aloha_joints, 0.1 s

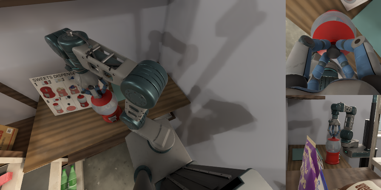R joints -37 -1 -19 110 4 90 125, 377 239 287, -1 -1 -100, -1 -100 1, 26, tips 0 -22 157, 21 0 157, 0 23 157, -23 0 158. Torso joints 586. Base. Camera 5 135 706, 51 -22 -83, -39 -92 0
[-0.654, -0.010, -0.339, 1.927, 0.070, 1.563, 2.176, 0.16, 0.000, -0.022, 0.157, 0.021, 0.000, 0.157, 0.000, 0.023, 0.157, -0.023, 0.000, 0.158, 0.586, 0.000, 0.000, 0.000]

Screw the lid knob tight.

[-0.656, -0.008, -0.340, 1.928, 0.075, 1.562, 2.182, 0.19, 0.000, -0.025, 0.157, 0.024, 0.000, 0.158, 0.000, 0.026, 0.158, -0.027, 0.000, 0.158, 0.586, 0.000, 0.000, 0.000]
